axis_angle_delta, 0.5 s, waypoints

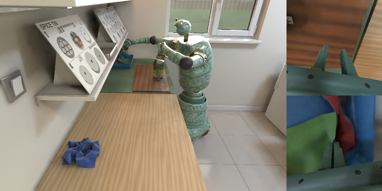R 702 -574 45, 46 -10 -88, 85 -23 47, 2. L 461 189 134, 14 -1 -99, 33 94 4, 29. Base. Camera 867 1556 676, -18 -86 -47, -98 20 2

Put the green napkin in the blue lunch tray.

right position: 0.6 -0.1 -0.7; rotation: 0.43 0.90 -0.10 0.2; gripper: 0.0
left position: 0.0 0.0 0.0
base: 0.0 0.0 0.0
